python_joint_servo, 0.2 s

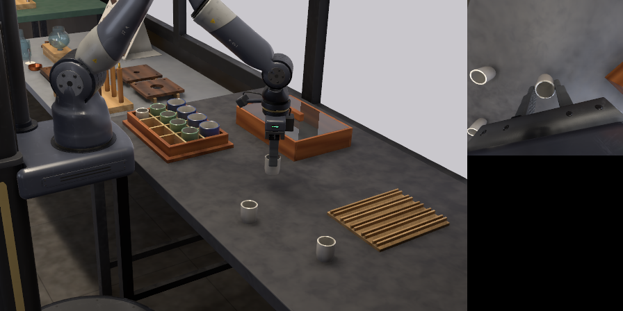R joints 39 45 83 0 51 -4, 439 -303 93, 0 -1 -100, 56 83 0, 38. Torso joints 566. Base. Camera -392 -1458 790, 47 76 -44, 86 -52 3
arm.servo_j([0.674, 0.790, 1.450, -0.003, 0.894, -0.075])
arm.gripper.move(0.038)
torso.move(0.566)
base.move(0.000, 0.000, 0.000)

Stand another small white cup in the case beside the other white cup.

arm.servo_j([0.621, 0.680, 1.560, -0.003, 0.895, -0.031])
arm.gripper.move(0.029)
